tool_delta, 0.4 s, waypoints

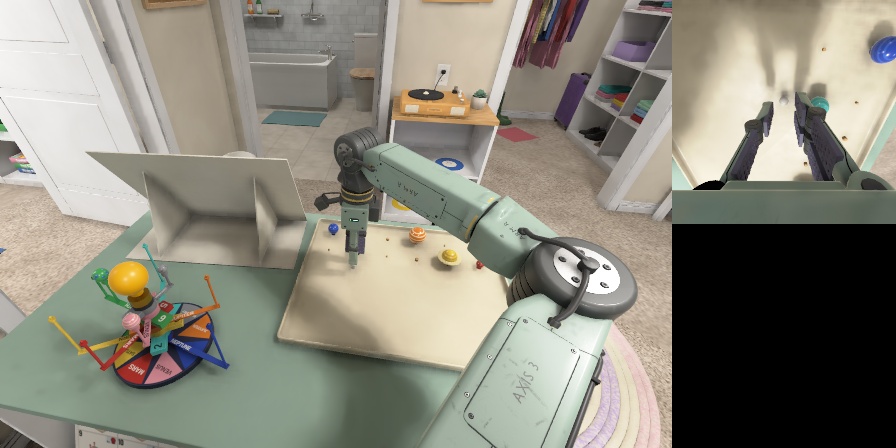R 41 476 518, 0 100 0, 15 0 99, 27. Base. Camera 532, 0 61 79, 100 0 0

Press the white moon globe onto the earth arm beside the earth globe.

R500500503500500500500 B500500500
